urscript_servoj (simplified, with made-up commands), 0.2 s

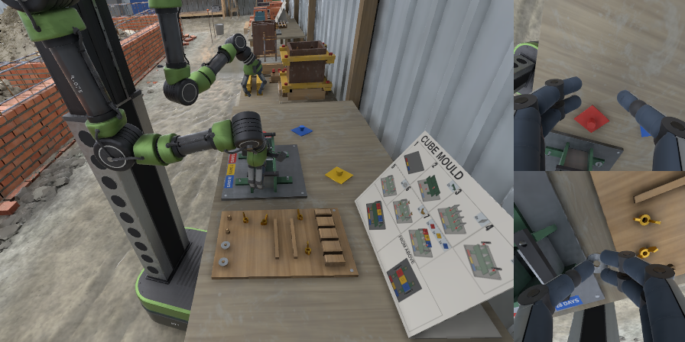R joints -11 -2 106 39 -93 108, 441 -77 958, 0 0 -100, 0 -100 0, 6, tips 0 -14 144, 12 10 145, -12 8 145. L joints 68 -11 124 24 -80 145, 254 528 1013, 0 0 -100, 87 50 0, 39, tips 0 29 145, 12 -27 147, -12 -28 147. Torso joints 772. Base. Camera 637 -702 1500, -25 76 -60, 96 27 -6
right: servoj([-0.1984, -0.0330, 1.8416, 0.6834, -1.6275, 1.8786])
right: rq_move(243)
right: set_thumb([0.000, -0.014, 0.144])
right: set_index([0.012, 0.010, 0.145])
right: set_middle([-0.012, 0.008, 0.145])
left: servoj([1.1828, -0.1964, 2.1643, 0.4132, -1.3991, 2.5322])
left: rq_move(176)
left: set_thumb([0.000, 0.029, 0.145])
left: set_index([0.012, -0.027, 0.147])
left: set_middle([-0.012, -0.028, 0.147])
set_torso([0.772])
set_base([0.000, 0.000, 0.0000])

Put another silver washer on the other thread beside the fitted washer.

right: servoj([-0.3154, 0.1102, 1.7231, 0.7114, -1.6409, 1.8918])
right: rq_move(255)
right: set_thumb([0.000, -0.010, 0.143])
right: set_index([0.012, 0.007, 0.144])
right: set_middle([-0.012, 0.005, 0.144])
left: servoj([1.1841, -0.1962, 2.1639, 0.4145, -1.3996, 2.5313])
left: set_middle([-0.012, -0.027, 0.147])
set_base([0.000, 0.000, 0.0002])
